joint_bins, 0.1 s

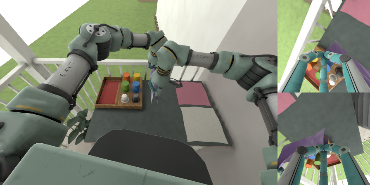R joints 89 17 -91 101 -126 102 102, 476 -6 254, 6 8 -100, -64 77 3, 2, tips 0 -9 144, 7 3 143, -9 5 144. L joints 97 5 -112 61 -116 73 -70, 692 30 255, 41 1 -91, -31 -94 -15, 3, tips 0 10 145, 9 -5 146, -7 -4 145. Torso joints 456. Base. Head 12 52. Camera 98 15 707, 61 12 -79, 20 -98 0

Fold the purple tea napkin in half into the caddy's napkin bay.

128 122 129 118 128 126 125 0 128 128 128 128 128 128 128 128 128 127 131 129 123 131 126 120 0 128 128 128 128 128 128 128 128 128 128 128 128 128 128 128
